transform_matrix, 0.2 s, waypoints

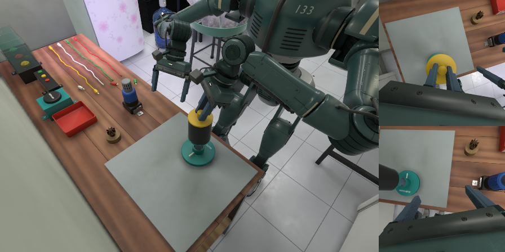R 419 -188 162, 43 14 -89, 31 -95 0, 110. L 450 -1 223, 32 -20 -93, -49 -87 2, 20. Base. Camera 779 278 683, -45 -45 -77, -71 70 1
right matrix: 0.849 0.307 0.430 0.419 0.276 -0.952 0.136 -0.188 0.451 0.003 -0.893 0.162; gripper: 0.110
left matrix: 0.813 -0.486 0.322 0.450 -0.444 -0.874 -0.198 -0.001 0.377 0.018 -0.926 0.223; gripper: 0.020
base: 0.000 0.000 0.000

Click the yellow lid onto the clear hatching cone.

left matrix: 0.812 -0.486 0.323 0.450 -0.444 -0.874 -0.198 -0.001 0.379 0.018 -0.925 0.220; gripper: 0.009
